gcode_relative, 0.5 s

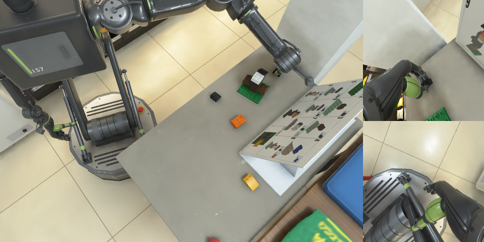R 8 -187 380, 2 78 -63, 27 -61 -74, 96, tips 15 -12 123, 21 106 124, 4 106 125, -13 107 122, -28 104 102. L 188 772 762, -17 -11 -98, 51 -86 1, 11, tips 15 -34 124, 23 -60 125, 6 -59 125, -10 -40 64, -21 -39 58. Base. Camera 650 244 1624, -39 10 -92, 29 96 -2

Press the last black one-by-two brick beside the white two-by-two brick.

T2 G91 G1 X-0.3 Y0.4 Z14.8 A0.0 B0.0 C0.0 S0.0
T2 M100 (thumb) 0.1 -0.9 -0.3
T2 M100 (index) 0.1 1.3 -0.3
T2 M100 (middle) 0.2 0.9 0.0
T2 M100 (ring) 0.2 0.2 -5.5
T2 M100 (little) 0.1 -0.1 -4.3
